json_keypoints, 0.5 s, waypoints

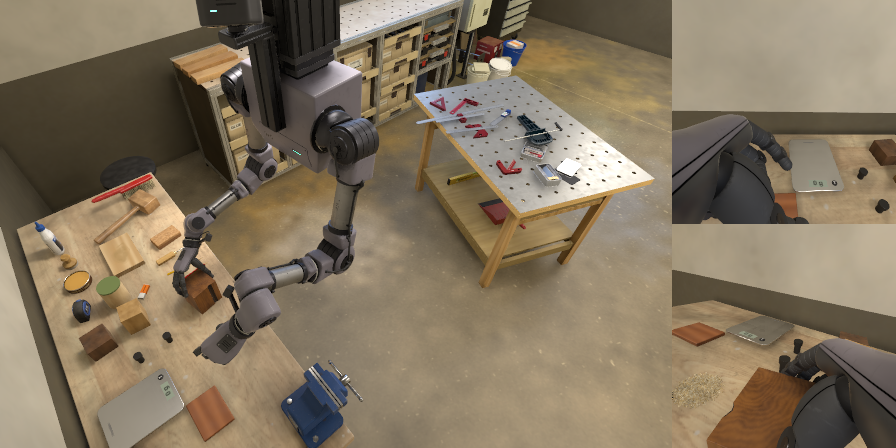R 418 -183 177, 6 50 -86, 99 8 12, 96, tips 17 -12 123, 25 101 125, 5 100 125, -16 100 122, -38 93 107. L 532 183 411, 0 -59 -81, -99 -12 9, 31, tips 15 -15 124, 23 -78 126, 5 -44 74, -11 -40 66, -27 -38 60. Base. Camera 633 752 1348, -48 -48 -73, -69 72 -2
{"right": {"points": [410.5, -243.6, 280.9, 360.5, -188.2, 170.5, 475.3, -178.7, 184.2], "thumb": [16.7, -12.5, 122.8], "index": [25.5, 101.1, 125.4], "middle": [5.0, 100.4, 125.4], "ring": [-15.6, 100.5, 121.8], "little": [-37.9, 93.5, 107.3]}, "left": {"points": [532.8, 253.0, 508.6, 507.0, 179.4, 413.8, 557.7, 185.8, 409.0], "thumb": [15.1, -14.6, 124.4], "index": [23.3, -78.5, 125.8], "middle": [5.0, -43.5, 74.3], "ring": [-11.3, -39.8, 66.0], "little": [-27.1, -37.8, 59.9]}, "base": [0.0, 0.0, 0.000]}

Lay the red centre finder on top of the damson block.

{"right": {"points": [410.9, -242.1, 279.3, 370.1, -185.8, 170.2, 466.1, -177.7, 181.6], "thumb": [16.5, 21.9, 125.4], "index": [23.8, 80.1, 127.4], "middle": [5.0, 89.4, 125.2], "ring": [-15.0, 90.8, 121.5], "little": [-37.7, 92.0, 108.5]}, "left": {"points": [532.9, 253.6, 508.7, 507.0, 180.0, 414.0, 558.0, 186.4, 409.1], "thumb": [14.7, -14.0, 124.9], "index": [23.3, -78.7, 125.8], "middle": [5.0, -43.6, 74.3]}, "base": [0.1, 0.0, 0.000]}
